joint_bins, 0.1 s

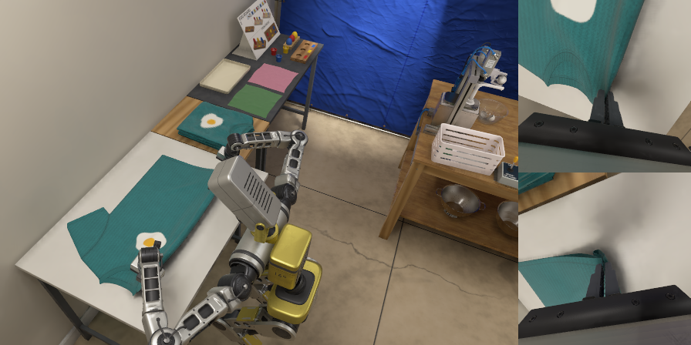R joints 138 81 -121 124 -85 88 -48, 377 -336 73, 26 0 -97, -97 0 -26, 5. L joints 135 72 -119 126 -83 84 -38, 380 284 72, 25 0 -97, -97 1 -25, 4. Torso joints 228. Base. Camera -224 756 1385, 25 -64 -73, -91 -41 4

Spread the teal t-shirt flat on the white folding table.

127 133 128 134 125 129 130 14 127 132 127 134 125 129 130 0 128 128 128 128
